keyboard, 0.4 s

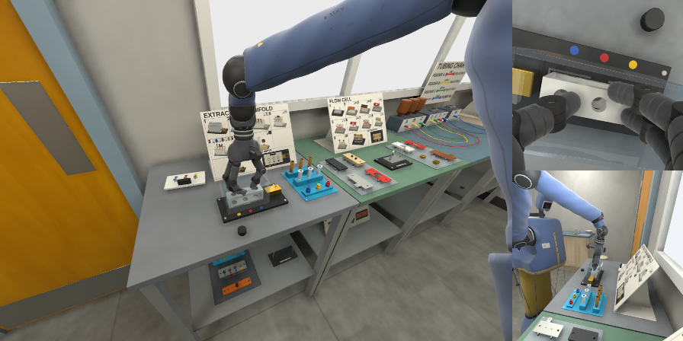R -36 394 468, 1 99 -15, -85 -7 -53, 33, tips 0 -29 175, 15 19 174, -15 36 179. Base. Head -1 34. Camera 1376, 0 57 82, 100 0 0

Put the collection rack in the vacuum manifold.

> a2 s1 z20 thumb 0 -21 5 index 0 15 3 middle 0 17 3
